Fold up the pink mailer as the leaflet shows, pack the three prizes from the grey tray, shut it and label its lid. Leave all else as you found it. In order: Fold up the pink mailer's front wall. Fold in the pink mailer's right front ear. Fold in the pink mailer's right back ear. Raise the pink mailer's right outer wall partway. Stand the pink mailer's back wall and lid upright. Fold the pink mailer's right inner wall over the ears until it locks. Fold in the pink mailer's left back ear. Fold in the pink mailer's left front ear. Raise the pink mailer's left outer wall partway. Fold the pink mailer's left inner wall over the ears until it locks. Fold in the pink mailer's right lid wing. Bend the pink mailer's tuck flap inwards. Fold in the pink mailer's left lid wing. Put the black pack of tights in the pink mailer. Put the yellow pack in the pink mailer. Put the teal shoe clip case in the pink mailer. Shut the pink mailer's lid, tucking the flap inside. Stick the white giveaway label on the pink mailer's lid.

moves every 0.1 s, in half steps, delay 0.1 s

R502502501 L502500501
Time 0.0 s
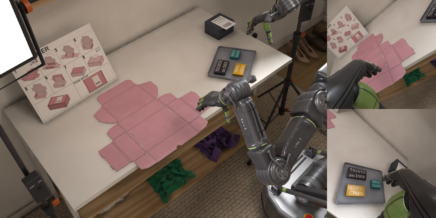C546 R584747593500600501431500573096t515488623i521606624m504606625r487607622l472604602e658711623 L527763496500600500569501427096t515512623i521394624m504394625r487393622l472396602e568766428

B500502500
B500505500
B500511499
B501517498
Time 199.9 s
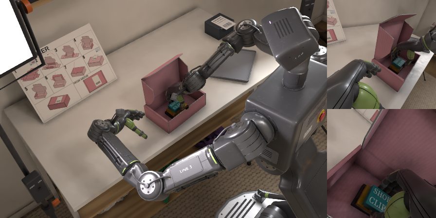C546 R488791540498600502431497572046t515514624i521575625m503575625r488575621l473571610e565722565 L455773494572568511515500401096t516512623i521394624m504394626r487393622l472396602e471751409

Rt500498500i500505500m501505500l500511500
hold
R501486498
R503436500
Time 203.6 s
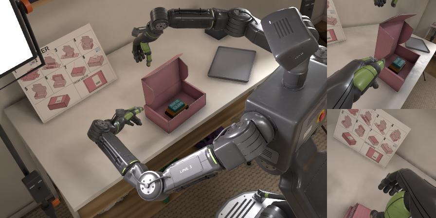C546 R459734547498597477432515571046t515516624i521578626m504578625r488578621l473580610e551699550 L455773494572568511515500401000t547412591i529381616m505451603r488443608l465435604e471751409

Lt494503500i500506503m499500488
Lt499502500m500500496r500500497l501500493
R504502498 L498510506r500500498
R506510495 L481542528500496500500t500502500m500500499l500500498
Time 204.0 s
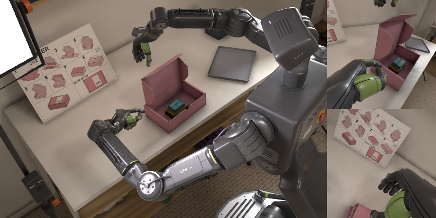C546 R459734547498597477432515571046t515516624i521578626m504578625r488578621l473580610e551699550 L455773494572568511515500401000t533420594i529389621m505460565r490463560l478464558e471751409

R512520491 L467576551500492500500l500500498
R512524491502500501500 L462590561500490500500
R515522486503500502500 L469582569499490502500l500499498
R531524468512500511500 L500554584500492503500
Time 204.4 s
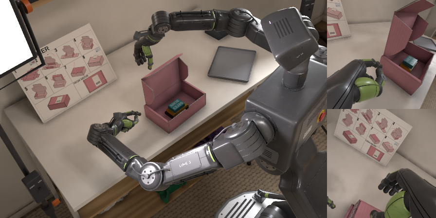C546 R460737546498597478432515571046t515516624i521578626m504578625r488578621l473580610e553701552 L448786503572568515520500402000t533422594i529389621m506460564r490463559l478463556e472754423

R547528453520500520500 L532524591500498503500
R555530446525500523500 L552508568500510503500
R556536445527500525500e527502525 L554502538500516503500
R552544444527500525500e513504512 L533502512500510500500
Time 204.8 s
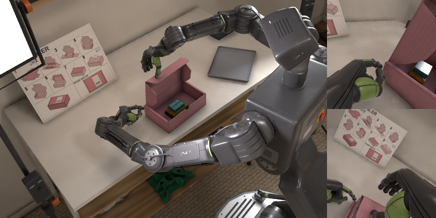C546 R469744536483598494431493572046t516517624i521578626m504578625r488578621l473580610e561702561 L453794521572568513518500402000t533422594i529389621m506460564r490463559l478462554e475754440

R548548449527500525500 L513500502i500501501
R538548459523498522500
R527550470518498519500t500498501 Li500502501
R522550477518500516500 Lt500500501
